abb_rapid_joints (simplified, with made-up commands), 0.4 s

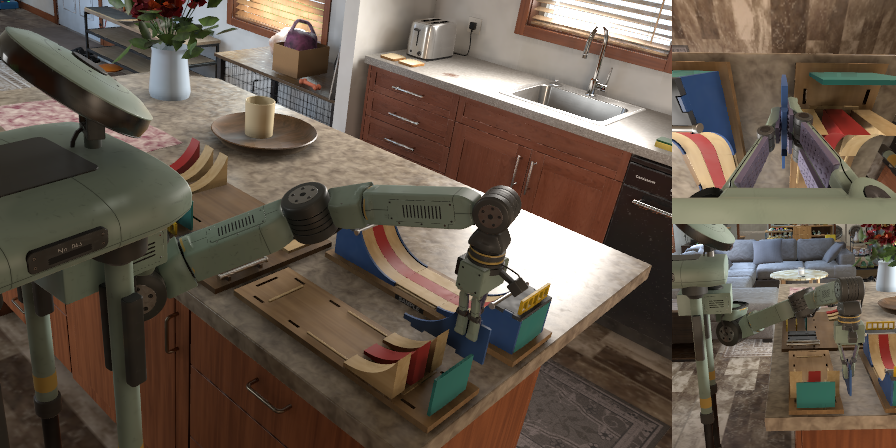R joints 32 114 90 47 72 106 14, 572 -537 110, 1 0 -100, -100 10 -1, 5. Torso joints 610. Base. Camera -447 -928 837, 73 51 -46, 62 -78 10
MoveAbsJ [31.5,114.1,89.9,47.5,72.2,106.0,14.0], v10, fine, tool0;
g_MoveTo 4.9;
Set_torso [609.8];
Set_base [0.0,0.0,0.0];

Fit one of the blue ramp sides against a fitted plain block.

MoveAbsJ [30.5,113.7,89.6,50.4,71.9,105.0,12.3], v30, fine, tool0;
g_MoveTo 0.4;
Set_base [0.0,0.1,0.0];
